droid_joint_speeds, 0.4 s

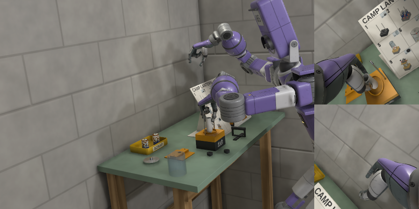R joints 115 79 -37 118 -114 98 -136, 465 -394 381, 32 -11 -94, 89 -30 34, 28, tips 16 17 124, 15 77 126, 6 44 74, -10 40 66. L joints 113 14 -80 114 55 -83 64, 442 -116 138, 0 -1 -100, -82 57 -1, 13, tips 15 -28 124, 15 -67 125, 6 -45 62, -10 -43 55. Torso joints 387. Base. Camera 588 1597 643, 5 -97 -23, -99 -3 -11

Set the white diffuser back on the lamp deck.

[0.00, 0.00, 0.00, 0.00, 0.00, 0.00, 0.00, 0.71, 0.000, 0.000, 0.000, 0.000, 0.000, 0.000, 0.000, 0.000, 0.000, 0.000, 0.000, 0.000, -0.03, 0.00, -0.02, 0.00, -0.04, 0.02, 0.00, 1.00, 0.000, 0.000, 0.000, 0.000, 0.005, -0.002, 0.000, 0.000, 0.000, 0.000, 0.000, 0.000, 0.000, 0.000, 0.000, 0.000]
